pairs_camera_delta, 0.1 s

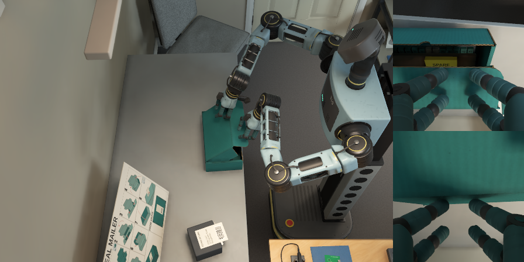R 108 -84 1744, -29 53 80, 0 83 -55, 22, tips 19 -18 130, 19 20 131, -19 20 131, -19 -20 131. L 203 8 1683, -36 54 77, 5 83 -56, 23, tips 18 20 131, 19 -20 131, -19 -20 131, -19 20 131. Base. Camera 2409, -5 -55 -83

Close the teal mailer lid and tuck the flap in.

R: position x=+2 y=+1 z=+9 rotation rx=-0.4 ry=-1.4 rz=-1.4 grip=+2 thumb thumb_x=+0 thumb_y=-2 thumb_z=+1 index index_x=+0 index_y=+0 index_z=+0 middle middle_x=+0 middle_y=+0 middle_z=-1 ring ring_x=+0 ring_y=-1 ring_z=+0 | L: position x=+0 y=+19 z=+34 rotation rx=+0.0 ry=-3.9 rz=+2.6 grip=-1 index index_x=+0 index_y=+0 index_z=+0 middle middle_x=+0 middle_y=+0 middle_z=+0 ring ring_x=+0 ring_y=-1 ring_z=+0 | base forward=+0 left=+0 turn_left=+0.0
